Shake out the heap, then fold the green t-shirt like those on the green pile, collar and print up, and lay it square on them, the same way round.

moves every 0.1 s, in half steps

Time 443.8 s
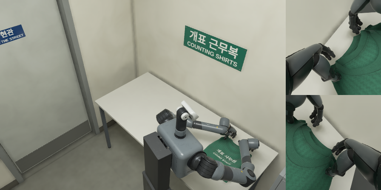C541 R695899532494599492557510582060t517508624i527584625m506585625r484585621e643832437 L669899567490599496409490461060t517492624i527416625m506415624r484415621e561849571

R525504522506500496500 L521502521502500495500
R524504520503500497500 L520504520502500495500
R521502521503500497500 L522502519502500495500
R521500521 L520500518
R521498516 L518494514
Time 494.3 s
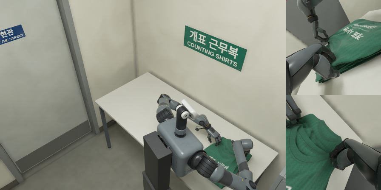C541 R672892514480595477563531572000t518544621i525559625m506558624r487553621e639834421 L633899553516598485430522568040t517481624i526425625m506425625r485425621e532820600

L502508496506500507500
L501506498505500504500t500497500i500503500m500503500r500503500
L502504496502500501500i500502500m500501500r501506500
L502502496499500497500t500491498i500505499m500503499r501506500
L503500497497500497500t500496500i500503500m500504500r500503500
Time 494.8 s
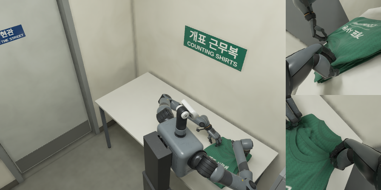C541 R672892514480595477563531572000t518544621i525559625m506558624r487553621e639834421 L634901552514598487429519568030t517476623i526429624m506428624r485431621e534820600

L503500497495500496500t500495499i500504499m500502499r500503500
L503500497t500502501i500501501m500501501
L503500497497500497500t500498500i500504500m500504500r500504500
L504498495497500497500
Lt500496500i499506500m500505500r500504500
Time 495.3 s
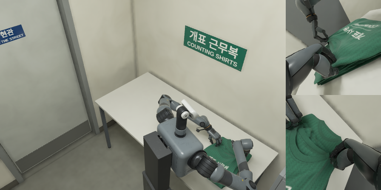C541 R672892514480595477563531572000t518544621i525559625m506558624r487553621e639834421 L635900551517597484430523568023t517473623i525434625m506433624r486435621e534821599

L504498495498500499500t500497500m500505500
L504498495496500498500t500497500i500505500m500505500r500505500
L503498497495500496500t500497500i500504500m500505500
L503498499493500490500t500497500i499506500m500505500r500505500
L503498499492500490500t500496500i499505500m500505500r500505500
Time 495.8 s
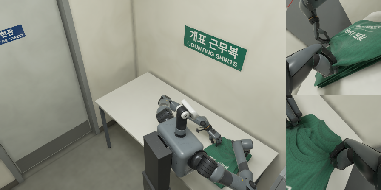C541 R672892514480595477562531572000t518544621i525559625m506558624r487553621e639834421 L636900550521596480431529566011t517469623i524442625m506441625r486442621e533823599

L501500498491500491500t500496500i499506500m500505500r500505500
L501498498494500493500t500496500i499506500m500505500r500505500
Lt500496500i499506499m500505500r500505500
Lt500496500i499507499m500506500r500505500
Lt500494500m500506500r500505500
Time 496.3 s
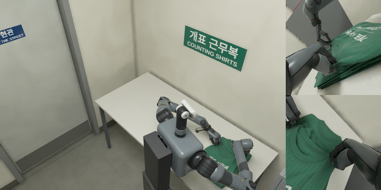C541 R672892514480595477562531572000t518544621i525559625m506558624r487553621e639834421 L636900550525594476433534565003t517467624i524448625m506448626r487449621e531825598

Lt500496499i500504499m500502499
Lt501483495i499510497m500505497
Lt503472489i499517493m500509495
Lt504466485i498520491m500511495
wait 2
Lm500510494
Li498521490
hold
L500498500
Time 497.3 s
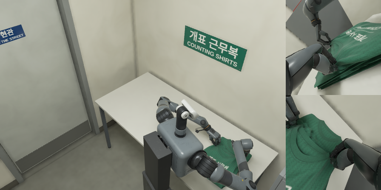C541 R672892514480595477563531572000t518544621i525559625m506558624r487553621e639834421 L636900550525594476433534565000t517465624i524448625m506449625r487452621e531825598

L499494502498500499500
L499490502496500498500
L499486502497500497500
L501482503497500497500
L501480503497500497500
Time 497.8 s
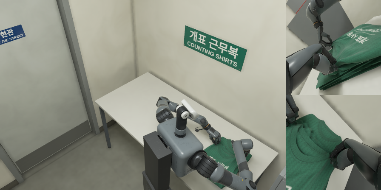C541 R672892514480595477562531572000t518544621i525559625m506558624r487553621e639834421 L636897550527593475433537565000t517465624i524448625m506449625r487452621e530825598

L499484502495500498500
L499486502
L499488502497500497500
L502490501
L500496500
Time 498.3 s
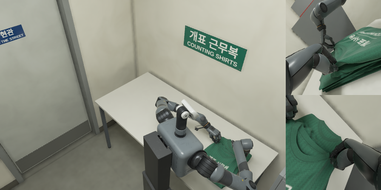C541 R672892514480595477563531572000t518544621i525559625m506558624r487553621e639834421 L636893551529591472434541563000t517465624i524448625m506449625r487452621e528825598

hold
hold
hold
R504500502 L503500503
R506498505 L506500505
R511498509 L512498508e511498500
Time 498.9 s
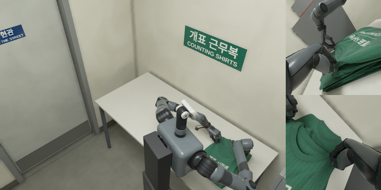C541 R673892514480595477562531572000t518544621i525559625m506558624r487553621e639834421 L637893551529591472434541563000t517465624i524448625m506449625r487452621e528825598

R515498511 L515498511e513498499
R518498515 L518498515
R519498515500498500500 L521498516
R521498516 L523498517
R521498516 L522496514
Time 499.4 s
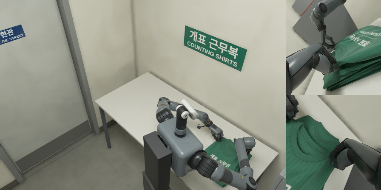C541 R678892518480595476562531572000t518544621i525559625m506558624r487553621e641833427 L642892555529591472434541563000t517465624i524448625m506449625r487452621e532826597

R521496516 L521498516
R522496514 L521498516
R519496515 L519498515
R517498512 L517496512
R511500509 L511498509
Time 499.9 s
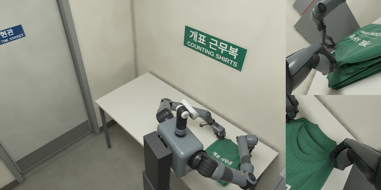C541 R683891522480595476562531572000t518544621i525559625m506558624r487553621e642831432 L647892559529591472434541563000t517465624i524448625m506449625r487452621e536828596

R508498506 L508500506
R505498504 L505500502
L502498501
R500500500
hold
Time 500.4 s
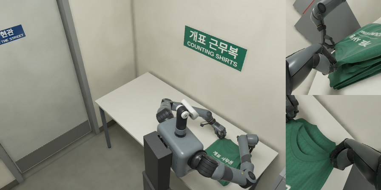C541 R685891523480595476562531572000t518544621i525559625m506558624r487553621e642831434 L648891560529591472434541564000t517465624i524448625m506449625r487452621e537828596

hold
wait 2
R500504500 L500504500
R500510500 L500510500
R502516501499500502500 L500516500
R502520501 L502520501
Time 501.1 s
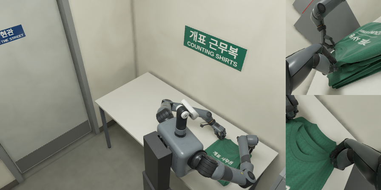C541 R685893523479595476562532572000t518544621i525559625m506558624r487553621e642832434 L648894560529591472434541563000t517465624i524448625m506449625r487452621e537829595

R504522502499500502500 L503524503500498500500
R505524504 L505524504
R506522505497500501500 L506522505
R508520506497500501500 L508518506e513506495
R510518507497500503500 L510516507
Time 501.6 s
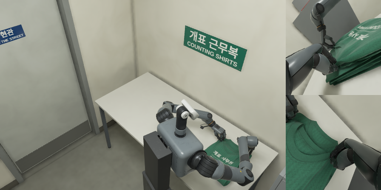C541 R686899524478594474561534571000t518544621i525559624m506558624r487553621e641833439 L650900561530591472434541563000t517465624i524448625m506449625r487452621e539832593

R511514509 L511514509
R514510513497500501500 L513512510
R515510511497500501500 L515508511
R513506510497500501500 L513508510
R509506509499500502500t503520490 L509508509
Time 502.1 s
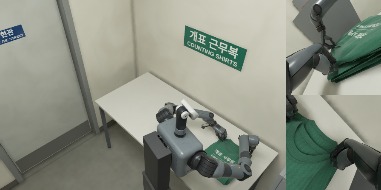C541 R690901526476593472561537570000t518543621i525558624m506558624r487553621e640832446 L653902563530591472434541563000t517465624i524448625m506449625r487452621e543834591

L506506505
hold
hold
hold
hold
R502498501501502498500t502518492i499485494m500493497r500501500 L498500504501500503500t503470487i498519491m500509495
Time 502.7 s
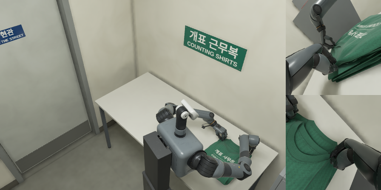C541 R690901527476593473561537571000t518543621i525558624m506558624r487553621e640832447 L654902564530591472434541563000t517465624i524448625m506449625r487452621e544834590

R502494501504502495500t501507497i499492497m500497498r500504500 L496498505503502503500t502480493i499510496m500504497r500497500
R504496502508500493500t499494502i500500499m500502500r499507500 L496498505505502504500t500496498i500496499m500494499r499491500
R504498500509500491500t499489503i500502500m500503500r499507500 L496498505506500507500t500497499i501494500m500496499r499493500
R504498502510500492500t499485503i501507501m500507501r499508500 L496498505507500508500t500503500i501491499m500492500r499493500
R503498503510500492500t500490502i500505501m500503501r500504500 L497500503507500508500t499502500i500496499m500496500
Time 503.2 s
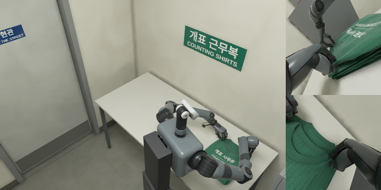C541 R691900528482596480563527573015t517531624i525562625m506563625r486562621e640833442 L652902565524594477432534565007t517464624i525440625m506441625r487443621e544831592

R501500503510500492500t500492500i501507500m500506500r499507500 L497500503506500507500t499508500i501493499m500492500r499492500
R503500503510500492500t500499500i500501500m500501500r500502500 L496500505506500505500t500504500i500499500m500498500r500496500
R503500503508500493500t500495500i501506500m500506500r499506500 L496500505506500505500t500509500i501495500m500494500r499492500
R503498503507500494500t500499500i500502500m500502500r500502500 L497500503506500507500t500504500i500498500m500498500r500496500
R503500503507500494500t500494500i501507500m500507500r499507500 L497498503504500506500t500508500i501493500m500492500r499492500
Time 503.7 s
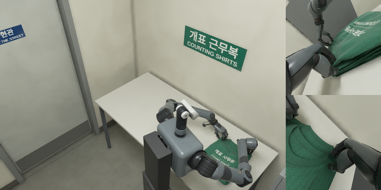C541 R692900529489599487565517575026t517525624i525568625m506568625r486568621e639835438 L651902566518597482430526567022t517473623i525435624m506435625r486435621e545828594

R504500502504500495500t500499500i500501500m500501500r500501500 L496500505505500504500t500502500i500498500m500498500r500497500
R503500503504500495500t500494500i501506500m500506500r499506500 L496500505505500504500t500506500i501493500m500493500r499493500
R502500505t500495500 L497500503t500506500i501493500m500493500r499493500
R501500503503500499500 L497500501m500494500
hold
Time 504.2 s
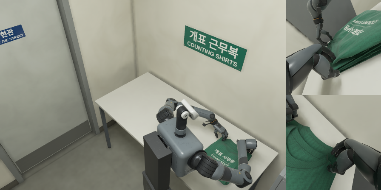C541 R693900530492599491565513575039t517519624i526575625m506575625r485575621e639836437 L650902567516597484430523567039t517480623i526425624m506425625r485425621e546827595

hold
R500500500
hold
R500498500t500499500i500501500m500501500r500501500 L498498499502500501500t500502500i500499500m500498500r500498500
R500490500501500498500e505492494 L497492501
R498482499t500498500m500502500r500502500 L496482500t500503500i500498500m500498500
R495472498503500497500t500497500i500502500m500503500r500502500 L491474500502500501500t500505500i500495500m500496500r500496500e492476514
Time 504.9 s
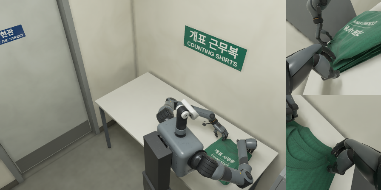C541 R693898530493599491565512575042t517518624i526576625m506576625r485576621e640835436 L650900567516598485430522568043t516483623i526424624m506423625r485423621e545825595

R493468497504500495500t500498500m500502500 L488470497t500503500i500497500m500498500r500498500
R487476494504500495500t500498500i500502500m500502500r500502500 L484476491503500503500t500505500i500495500m500495500r500495500
R480486491503502497500i500502500 L483484484503500503500t500502500i500498500m500498500r500498500
R473492486503500497500 L478490477503500503500t500505500i500496500m500495500r500495500
R470494480503500497500t500499500m500501500r500501500 L470494473503500503500t500502500i500499500m500498500r500498500
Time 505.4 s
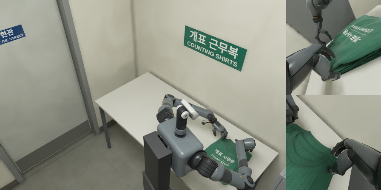C541 R689893528496600494566507575047t516515624i526578625m506579625r485578621e639836429 L646895565514598487429519568053t516488623i527419624m506419625r484418621e541820599

R460496473503500497500i500501500 L466494467503500503500t500504500i500496500m500496500r500496500
R455494469503500497500t500499500m500501500r500501500 L463496461503502503500t501502500i500498500m500498500r500499500
R455496469503500499500 L463496459503502503500t501504500i500496500m500496500r500496500
R459498470503500499500 L465498460t500502500i500498500m500498500r500498500
R465500475 L472500470502500501500t500503500i500497500m500497500r500497500
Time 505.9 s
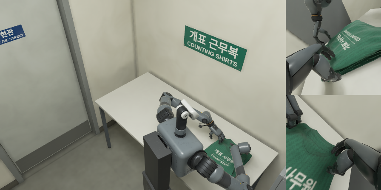C541 R677892520499600498566502575049t516514624i526579625m506580625r485579621e634839416 L636894555510599490429514569063t517493624i527414625m506413625r484413621e536816601

R475500482 L479502478e492492503
R486500492500500500500 L490500489m500499500
L497500497499500502500
hold
hold
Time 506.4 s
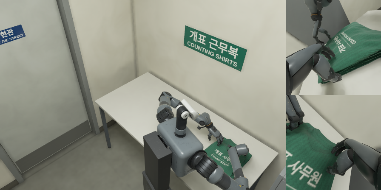C541 R674892518499600498566502575049t516514624i526579625m506580625r485579621e633840413 L633894552510599490429514569066t517495624i527412625m506412625r484412621e535815601

R500502500 L500502500
R500506500 L500504500
R500510500 L500508500
R500512500 L500510500
R498514499 L498514499
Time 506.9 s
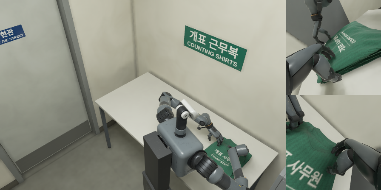C541 R674894518499600498566502575049t516514624i526579625m506580625r485579621e632840413 L633895552510599490429514569066t517495624i527412625m506412625r484412621e535816601

R498516499e500500500 L498516499
R500516500 L500514500
R502512501 L500512500
R499510502 L500510500
R498508499 L500506500
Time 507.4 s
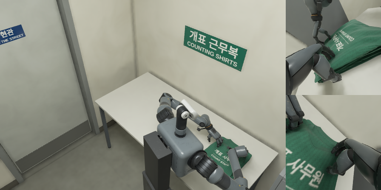C541 R674898518499600498566502575049t516514624i526579625m506580625r485579621e632841414 L633899552509599490429514569066t517495624i527412625m506412625r484412621e536818600

L500502500
hold
Rt501499500
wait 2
L500502500
R500502500
hold
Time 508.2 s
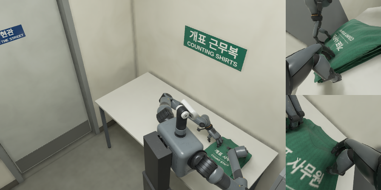C541 R674898518499600498566502575049t517514624i526579625m506580625r485579621e632841414 L633900552510599490429514569066t517495624i527412625m506412625r484412621e536818600

hold
R500502500 L500502500
hold
Rt499500500 L500502500
hold
R500502500 L500502500
hold
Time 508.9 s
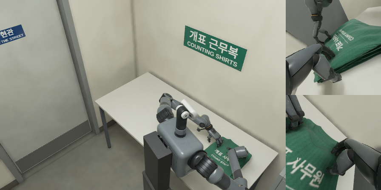C541 R674899518499600498566502575050t516513624i526579625m506580625r485579621e632841414 L633900552510599490429514569066t517495624i527412625m506412625r484412621e536818600

R500502500 L501502498
hold
R500502500t500501499 L502502501
R502502501
R503502503t501500499 L504500502
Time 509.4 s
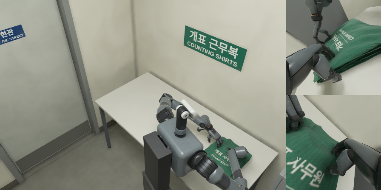C541 R674899518499600498566502575049t516514623i526579625m506580625r485579621e632841414 L633900552510599490429514569066t517495624i527412625m506412625r484412621e536819600

R505502504 L505502502
R507502503t501500500 L506502505
R509502504 L508502506
R508500506t500501501 L508502506
R508502506 L508502506
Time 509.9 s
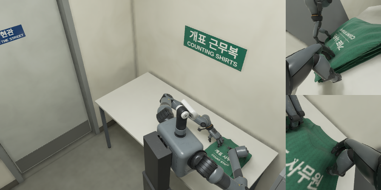C541 R675899519499600498566502575050t517513623i526579625m506580625r485579621e632841416 L635901553510599490429514569066t517495624i527412625m506412625r484412621e537819600

R508502506t500502501 L508502506
R508502506 L510502507
R508502506 L510502507
R508502506t499503500 L508502506i500500501
R508502506 L507502503
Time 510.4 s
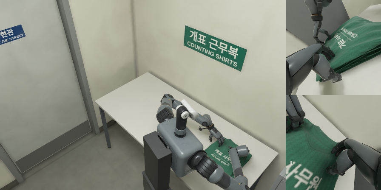C541 R677900521499600498566502575050t517513624i526579625m506580625r485579621e633841418 L637901554510599490429514569066t517495624i527412625m506412625r484412621e539820599

R507502503r500501500 L507502503
R505502502 Li500501500
Rt500503499
hold
Li500500499
L501502503
R502502501
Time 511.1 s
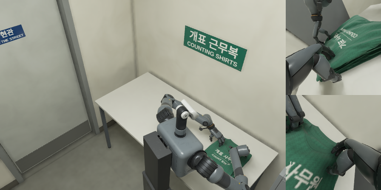C541 R678900521499600498566502575049t517514623i526579625m506580625r484580621e633841419 L638901555510599490429514569066t517495624i527412625m506412625r484412621e540820599

Rr500501499
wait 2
Rt500502500r500501500
R500500500 L502498501t500499500i500502500r500503500
R501488498500504500500 L502488501t500495500i500504500m500501500r501507500
R501476498500510500500m500499500r500498501 L501478503t500497500m500503500r500502500
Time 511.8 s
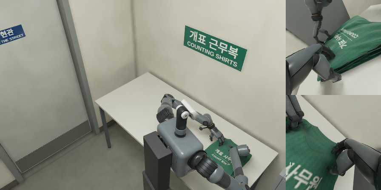C541 R679898521499600498567502574048t517515623i526579625m506580625r484580620e633841418 L638900555510599490429514569062t517492624i527415624m506412625r484416621e539819599

R502468496499516502500t500505500i500497500m500498500r501493501 L501472503t500496500i500503500m500502500r500505500
R500470496498522504500t500509499i500495499m500497499 L500474504t500491500i500506500m500504500r500504500
R501480494498528504500t500509499i500494499m500497499 L500484504499500497500t500499500i500501500m500501500r500501500
R501494494498532504500t500499500i500499500m500499500r500501500 L500496504497500497500t500496500i500503500m500502500r500504500
R501498494500536504500t500494501i500503501r500504500 L501500503497500497500t500502500i500499500m500502500r500498500
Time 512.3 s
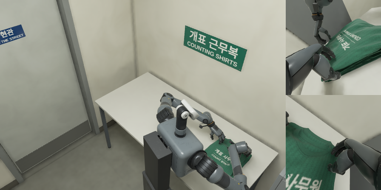C541 R679893520495600499583505555038t517521623i526575624m506577624r485575621e632842419 L638895556511599489429516569053t517487624i527419624m506416625r484420621e538817600

R499500493500536504500t500494501i500503501r500503500 L503500503497500497500r500499500
R497502492498536504500 L502500505497500497500m500502500
R500500491498536504500 L500500504495500496500t500499500i500501500m500501500
R500500491498536504500i500499500 L501500503495500496500t500499500m500501500
R500500491498536505500t500501500m500499500e497506516 L501500503r500501500
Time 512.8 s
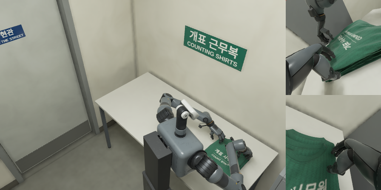C541 R678893518491600501596508528044t517517624i526577625m506577625r485577621e629847424 L639895557515598486430520568053t517488624i527419624m506418625r484418621e537818600

R499500493499534506500 L501500503497500497500t500495500i500503500m500502500
R500500491500534504500t500502500i500499500r500499500 L501500503495500496500t500499500i500500501m500501500r500502500
R498502490498536504500t500501500 L501500503t500496500i500502500m500502500
R500500491498536504500t500501500i500499500 L501500503497498497500t499500500i500501500m500501500
R500500491498536504500t500499500 L501502503495498496500t500501500m500502500r500501500
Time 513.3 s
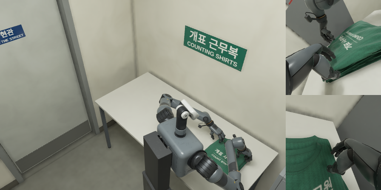C541 R678893515487599505599513492041t517518624i526575625m506576625r485576621e628849429 L639895558518597483430525567047t517484624i526421625m506420625r484420621e536819600

R498500490498536504500t500501500i500499500 L501502503497500497500t500500499m500501500r500501500
R498502490498536505500t499500500m500499500 L499500502497500497500t501500500m500501500r500501500
R498502490499534506500t500501500m500499500r500499500 L499500502497500497500r500502500
R499500488500534504500 L499500502497500497500t500496500i500503500m500502500
R498500490498536504500i500499500e495502520 L502500501495500496500t500499500i500502500
